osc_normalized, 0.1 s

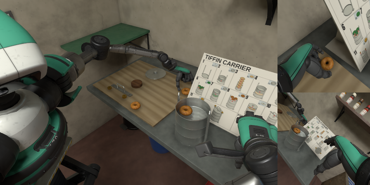R 651 38 278, 8 38 -92, 20 90 39, 96, tips 15 -12 123, 21 106 124, 4 106 125, -13 107 122, -28 104 102. L 541 589 55, 16 -30 -94, -89 -46 0, 47, tips 15 -4 124, 15 -89 126, 7 -43 74, -10 -40 66, -21 -39 59. Base. Camera 483 -313 706, -19 78 -60, 98 16 -10

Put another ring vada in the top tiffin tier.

[0.000, 0.000, 0.000, 0.000, 0.000, 0.000, -1.00, 0.000, 0.000, 0.000, 0.000, 0.000, 0.000, 0.000, 0.000, 0.000, 0.000, 0.000, 0.000, 0.000, 0.000, 0.000, 0.001, 0.001, -0.035, 0.000, 0.000, 0.000, 0.01, 0.000, 0.000, 0.000, 0.000, 0.000, 0.000, 0.000, 0.000, 0.000, 0.000, 0.000, 0.000, 0.000, 0.000, 0.000, 0.000, 0.000, 0.000]
